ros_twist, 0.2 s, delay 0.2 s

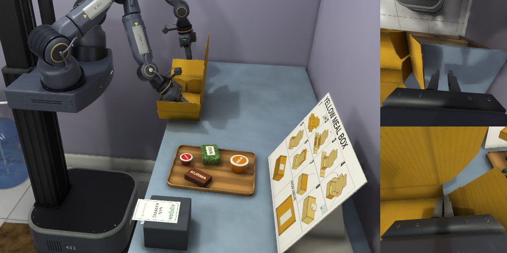R 533 -81 853, 75 2 -66, 3 -100 0, 2. L 482 285 915, 17 0 -99, -1 100 0, 20. Base. Camera 667 -1393 1593, -9 84 -53, 99 11 2

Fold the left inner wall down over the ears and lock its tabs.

right_twist: {linear: {x: 0.000, y: 0.000, z: 0.000}, angular: {x: 0.00, y: 0.00, z: 0.00}}
right_gripper: {position: 0.000}
left_twist: {linear: {x: 0.031, y: -0.091, z: 0.079}, angular: {x: 0.03, y: -0.01, z: 0.00}}
left_gripper: {position: 0.060}
cmd_vel: {linear: {x: 0.000, y: 0.000}, angular: {z: 0.00}}
